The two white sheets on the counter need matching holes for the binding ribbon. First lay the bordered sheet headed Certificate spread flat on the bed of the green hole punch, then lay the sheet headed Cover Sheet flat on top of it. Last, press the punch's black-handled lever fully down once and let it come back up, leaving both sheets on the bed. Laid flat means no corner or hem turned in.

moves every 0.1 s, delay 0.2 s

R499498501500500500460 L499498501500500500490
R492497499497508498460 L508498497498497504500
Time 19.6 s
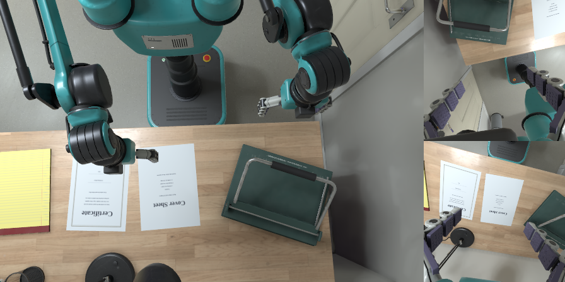C579 R444705274500600500600500504116e419615374 L543690302500600500400500496116e504610400

R481496494494520496460 L522497490496493509482
R471494490490532494460 L535496483493489514500
R465493487488538493460 L543496479492487517489
R463493486487541493460 L546496477491486518500
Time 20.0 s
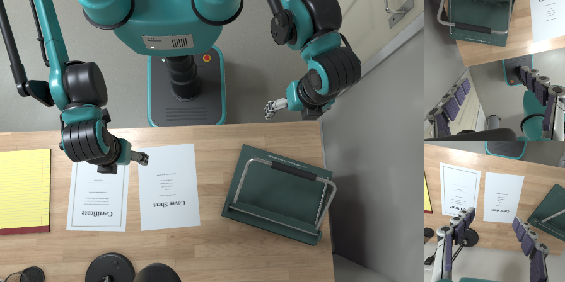C579 R440704272503600495599497488062e417614376 L548690299493600497401492490097e506610397

R462493487487542492460 L546495477491485518489
R462492487487542492475 L546495477491485518500
R461492487487542492500 L546495477491485518489
R461492486486542493500 L546495477490485518500
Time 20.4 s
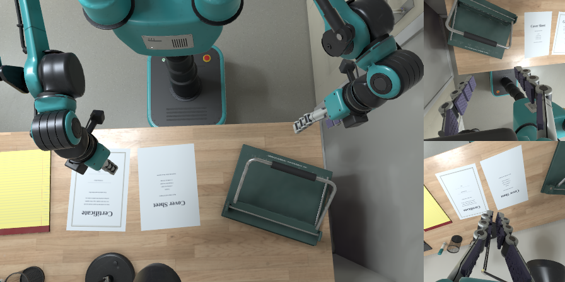C579 R429702267505598480584484447000e414612383 L563689291474596485407471477078e516614387

R461493486486542493500 L547495477490485518489
R461493487486542493500 L547495477491485518500
R461492487487542492500 L546495477491485519489
R460492487487542492500 L546495477491485519500
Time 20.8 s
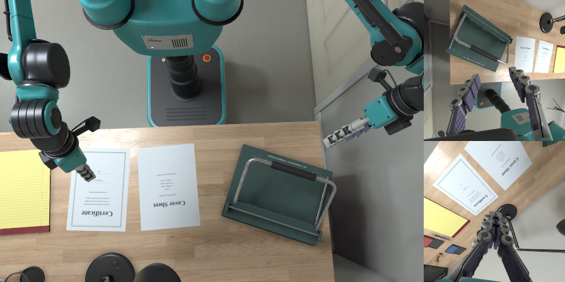C579 R417700263500593464550469419000e412611387 L578688284459587471420451466058e529620379

R461492487487542492500 L546495477490485518490
R460492487487542493500 L546495477490485518500
R460492487486542493500 L546494477490485518489
R460492487486542493500 L546494477491485519500
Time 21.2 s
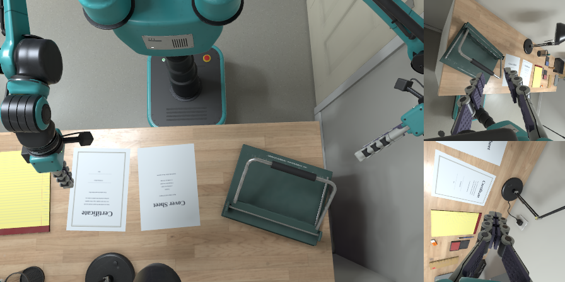C579 R405698258489588454507455411000e411611389 L592687276449574456438433460040e543629373

R460493487486542493500 L547494477491485519500
R467494490489534494500 L538495482492488515500
R479495494493522496500 L523496489
hold
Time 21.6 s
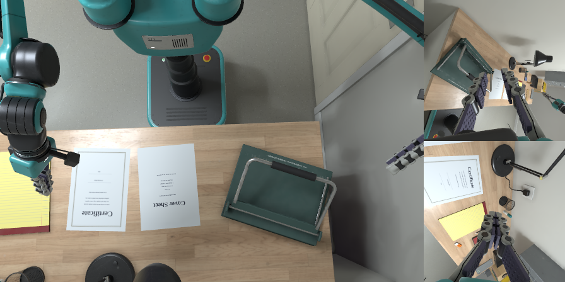C579 R393697254474583450466444424000e411611386 L607686268443558442459419459030e556643369

hold
hold
hold
hold
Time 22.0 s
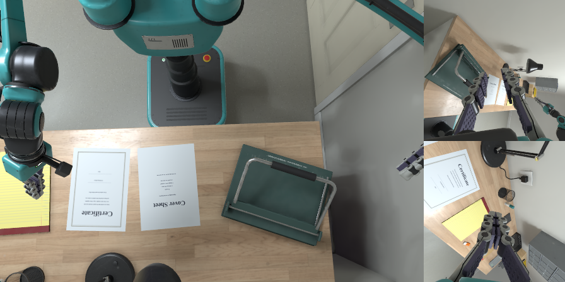C579 R390696253471582451458443429000e411611386 L610686267443555438463416460030e558645369

hold
hold
R497498502 L497496502
hold
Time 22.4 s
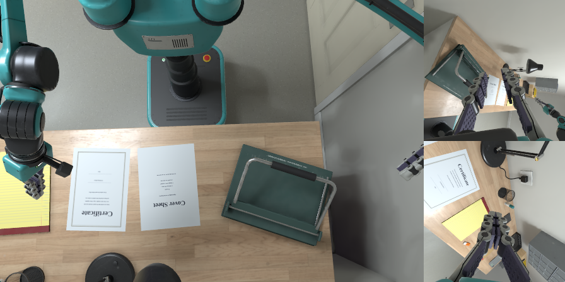C579 R391696253471582451458443429000e411611386 L610686267443555438463416460030e558645369

hold
hold
R499498502
hold
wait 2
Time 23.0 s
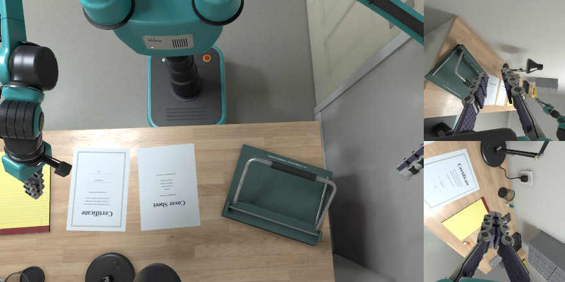C579 R390696253471582451458443429000e411611386 L610685267443555438463416460030e558644369

R499501501 L499499502
R499504501e500506497 L499503501e502508498
R499509501e500511497 L499508501e502514498
R499514501e500517497 L498514501e501520498
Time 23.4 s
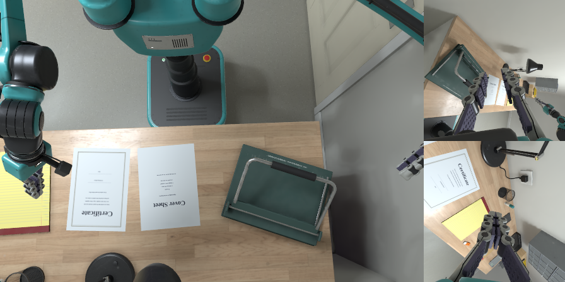C579 R390696253471582451458443429000e411612386 L610686267443555438463416460030e558645369

R498519501e500522498 L498518501e501524498
R498523501e500526497 L498522501e501528498
R498528501e500528497 L499527502e502531498
R499532501e500530495 L499532502e502532498
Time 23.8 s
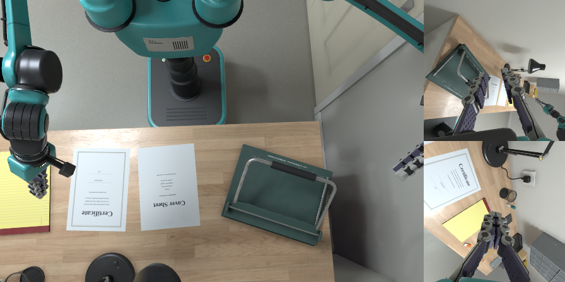C579 R390702253471582451458443429000e411617386 L610692267443555438463416460030e558651369

R499533501e500530495 L499532502e502532498
R499532501e500530496 L499531501e502532498
R499529502e500529497 L498528501e502532498
R498528502e500530497 L498527501e501532498
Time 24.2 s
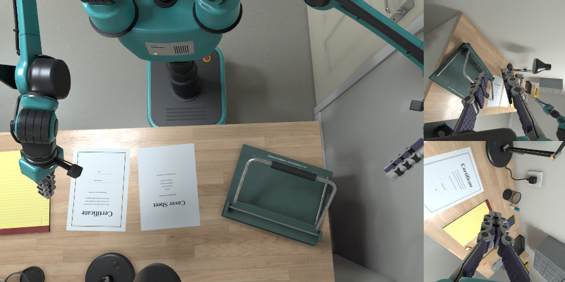C579 R390713253471582451458443429000e411627385 L610702267443554438463416460030e558660369

R499527502e500530498 L498526501e501532498
R499528501e500530497 L499527501e502532498
R499527501e500529497 L499526501e502532498
R499528501e500529497 L499527501e502532498
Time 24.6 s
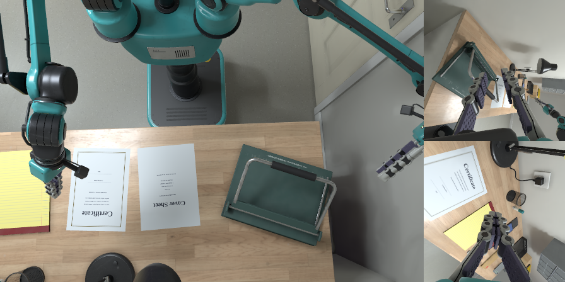C579 R390722253471582451458443429000e411636385 L609711267443555438463416460030e558669369

R499527501e500529497 L499526501e501531498
R498526501e500529497 L499526502e501531498
R498525501e500529498 L499525502e501531499
R498527501e500530497 L499527502e501531499
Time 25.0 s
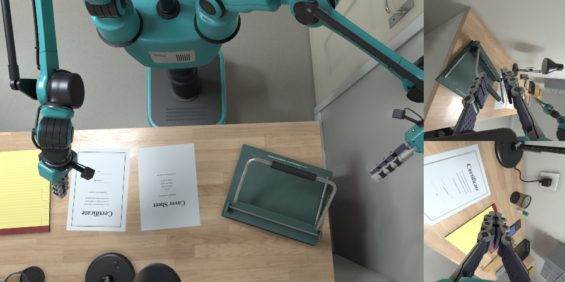C579 R390731253471582451458443429000e411645385 L610720267443555438463416460030e558678369

R499527501e500530497 L498526501e501531498
R499529501e500530497 L498528501e501532498
R499528501e500530497 L498527501e501532498
R499529501e500530497 L499528501e501532498
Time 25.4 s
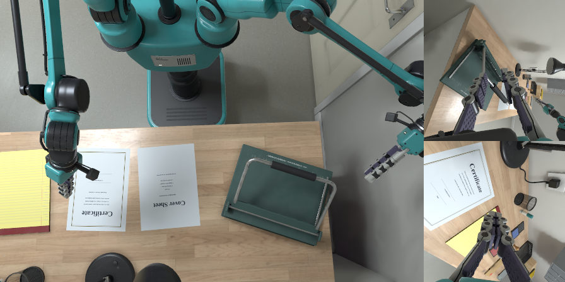C579 R390740253471582451458443429000e411654385 L610729267443555438463416460030e558687369

R499527501e500529498 L499526501e502532498
R499528501e500529497 L499526501e502532498
R499526501e500529498 L499525501e501532498
R499527501e500529498 L499526501e501532498
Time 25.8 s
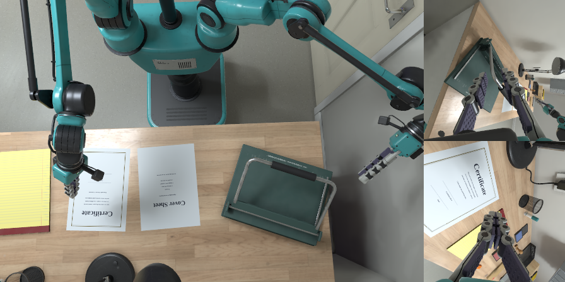C579 R390749253471582451458443429000e411663385 L610739267443555438463416460030e558696369

R499527501e500529498 L499526501e501531498
R499527501e500529498 L499526501e501531499
R499528501e500529497 L499527501e501531499
R499526501e500529498 L499526501e501531499
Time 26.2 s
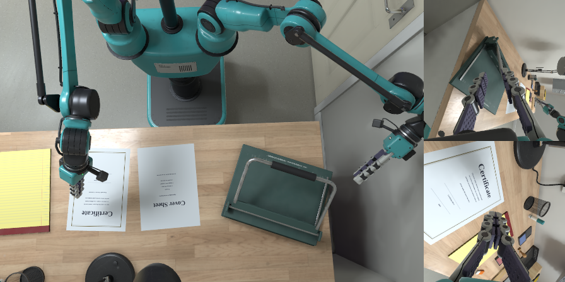C579 R390758253471582451458443429000e411672385 L610747267443555438463416460030e558705369

R499526501e500529498 L499526501e501531499
R499526501e500529498 L499526501e501531499
R499527502e500529498 L498527501e501531499
R499528501e500530498 L498527501e501531499
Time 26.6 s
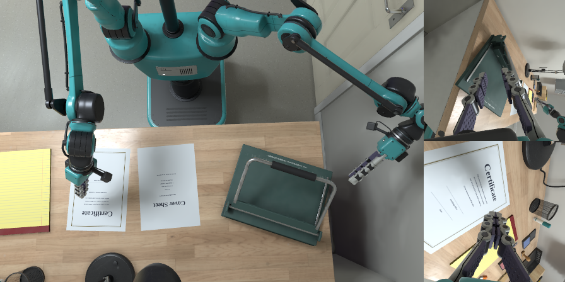C579 R390767253471582451458443429000e411681385 L610756267443555438463416460030e558714368

R499526501e500530498 L498525501e501531499
R499523501e500529499 L499522501e501531499
R499518501e500526500 L499517501e501528499
R499513501e500519500 L499512502e501521499
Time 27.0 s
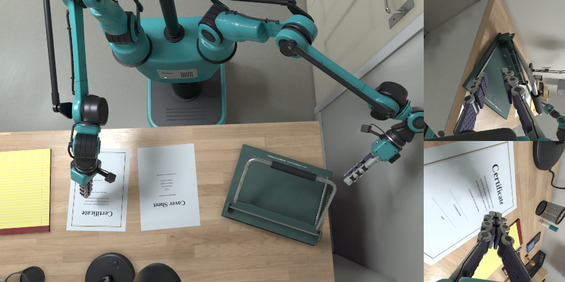C579 R390775253471582451458443429000e411690385 L609765267443555438463416460030e558723369

R499508501e500512499 L499507502e501514499
hold
hold
hold
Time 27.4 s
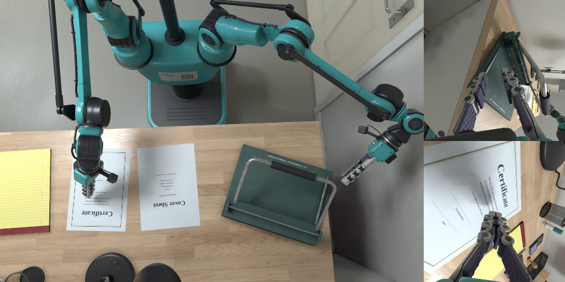C579 R390779253471582451458443429000e411695386 L609769267443555438463416460030e558728369

hold
R499512501
R500523501
R500528500
R500525500
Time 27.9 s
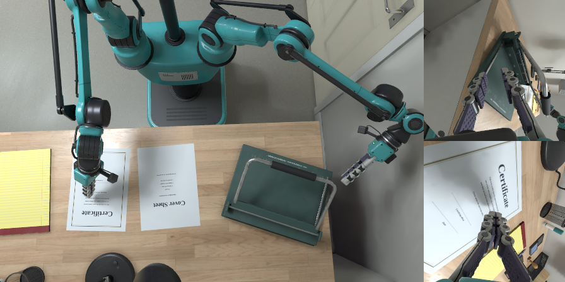C579 R390781253471582451458443429000e411695385 L610769267443555438463416460030e558728369

R499516501
L499498501
R499504502
hold
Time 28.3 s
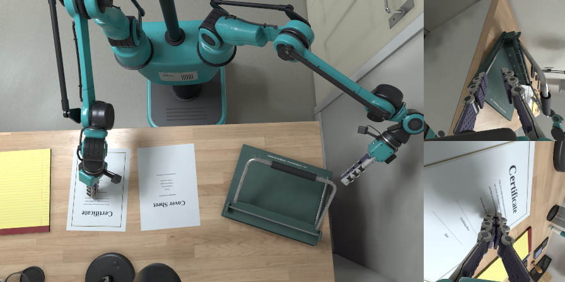C579 R391788253471582450459442430000e411696382 L610769267443555438463416460030e558728369

hold
R493504521501492499500
R486504541501484499500
R481504559501478500500
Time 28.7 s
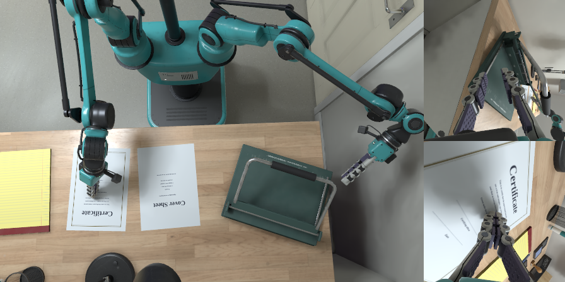C579 R391788253471581450459442430000e410696383 L610769267443555438463416460030e558728369

R479504565501475500500
R480504565501474500500
R482504563501473500500
R485504561501473500500
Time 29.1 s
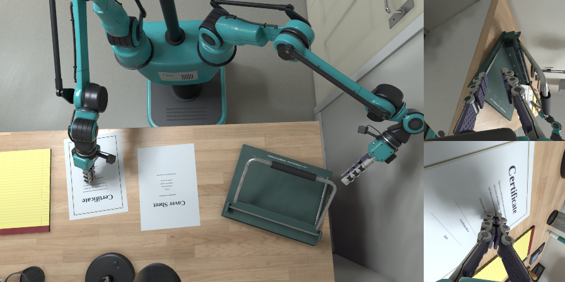C579 R386788270483581444476442422000e410693401 L610769268443554438463416460030e558728369

R488504557501473500500
R492504553501473500500
R496504548501473500500
R501504542502473500500
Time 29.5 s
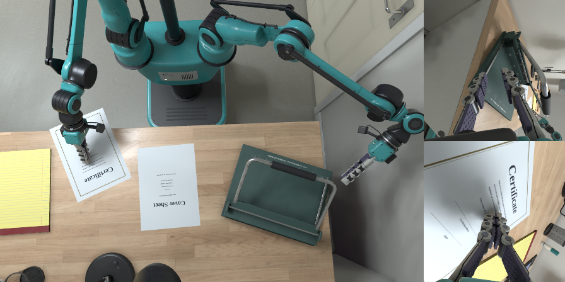C579 R381788288499581442499442419000e415693415 L610769267443554438463416460030e558728368

R507504536502474500500
R513504529502474500500
R517504524501475500500
R521504519501475500500
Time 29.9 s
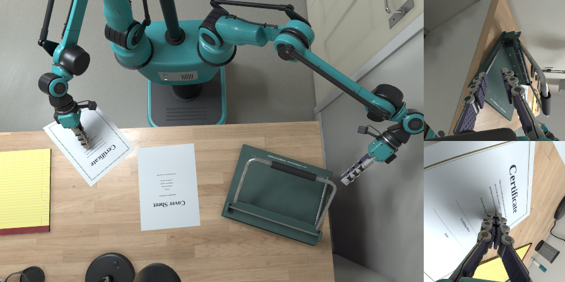C579 R382788300516581444522442422000e419694419 L610769267443554438463416460030e558728368

R522504515501476500500
R523504511501475500500
R523504507501475500500
R521504505501474500500
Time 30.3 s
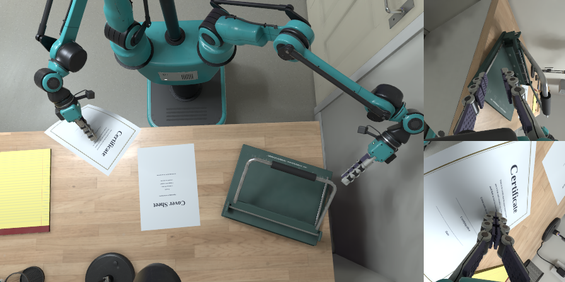C579 R388788306529581450542442430000e419694419 L609769267443555438463416460030e558728368

R517504502501473500500
R509504495501473500500
R501504486501474499500
R497504475501479500500
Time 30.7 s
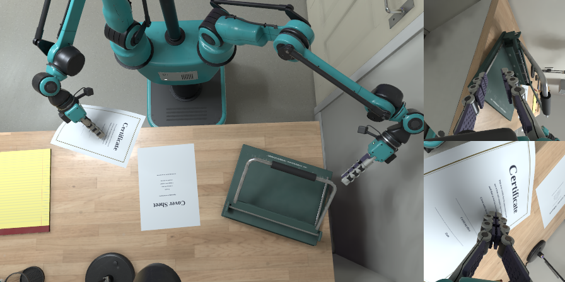C579 R394788307541582460560442444000e416693413 L610769267443555438463416460030e558728368

R495504466501484500500
R495504461500489500500
R496502460500492500500
R497494471499497497500
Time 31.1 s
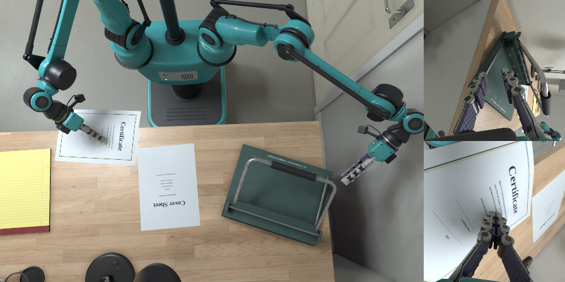C579 R394788300549582471570442458000e408693400 L610769267443555438463416460030e558728368

R497484487498501494540
R496479509497506490540
R493478528497509486540
R489483542496511483525
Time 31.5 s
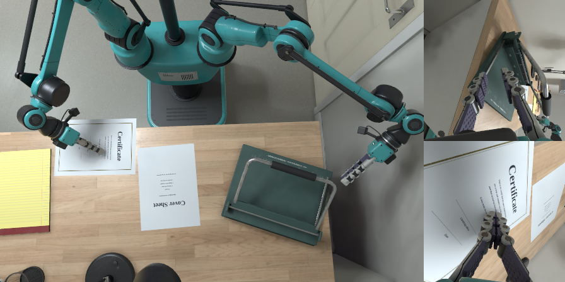C579 R393786291553580472569440461008e405694395 L609769267443555438463416460030e558728368

R487488549496512481500
R486491553496512481500
R486492555496512480500
R486492556496512480500
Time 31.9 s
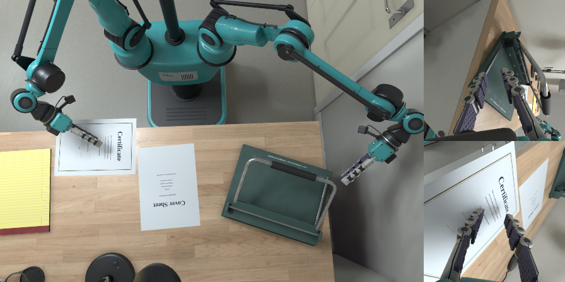C579 R390781304562568462553427456043e409693403 L610769267443554438463416460030e558728369

R486493556496512480500
R486498551496512480500
R487506543496512480500
R489519529497511481500
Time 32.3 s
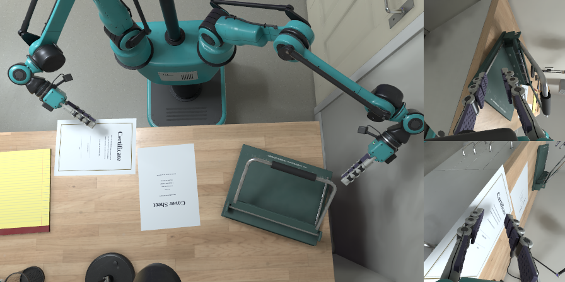C579 R385779321569552450530416454043e411693406 L610769267443554438463416460030e558729368

R491529517497510482500
R494526508498507487500
hold
R499506502500501497500
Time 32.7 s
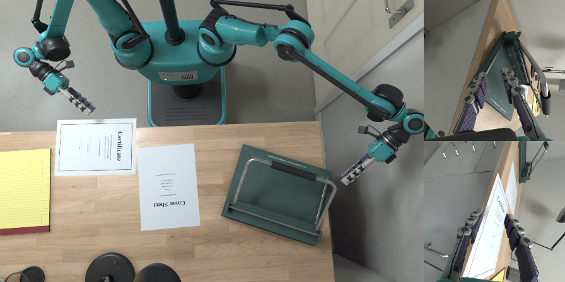C579 R382785330571535438506410456043e397694399 L610769267443555438463416460030e558729368

hold
hold
hold
R504502491496500500500
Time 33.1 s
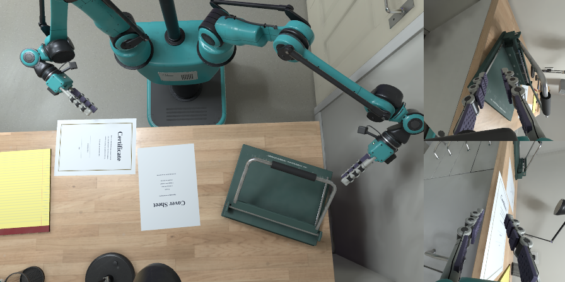C579 R382787330571531437501410456043e394695397 L610769267443555438463416460030e558729368

R509505481492500500500
R514507473489500500500
R514507472489500499500
R511505479492500499500
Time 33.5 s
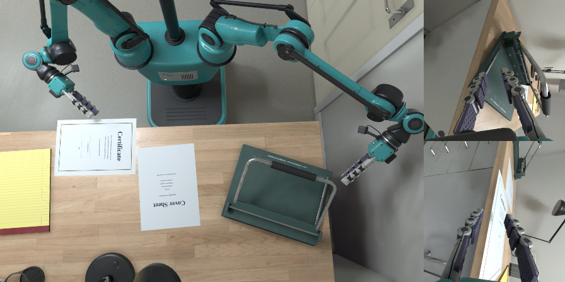C579 R384789326571527435501407462043e390696394 L610769267443555438463416460030e558729368

hold
R502500496497500500500
R500499500499500500460
R499499501499500500460
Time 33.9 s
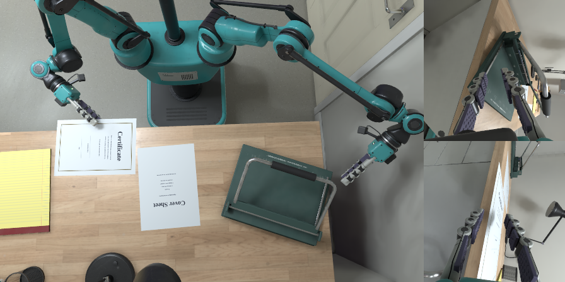C579 R387790320571522433500405469043e385698390 L609769267443555438463416460030e558728368

R499499501500500500460
R499499501500500500472
hold
hold
